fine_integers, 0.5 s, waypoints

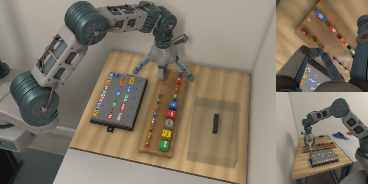R 551 312 864, 7 0 -100, 0 -100 0, 0, tips 0 -7 157, 108 0 150, 0 9 157, -109 0 150. Base. Camera 675 -619 1833, -15 64 -75, 97 24 1
55141,31222,86431,-31379,-60,-1043,0,0,-661,15711,10781,0,15025,0,884,15675,-10889,0,14993,0,0,0

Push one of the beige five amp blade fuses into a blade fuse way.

48813,29895,87439,-30057,-8423,-1011,0,0,-328,15540,10746,0,15046,0,402,15422,-10783,0,15048,11,0,3
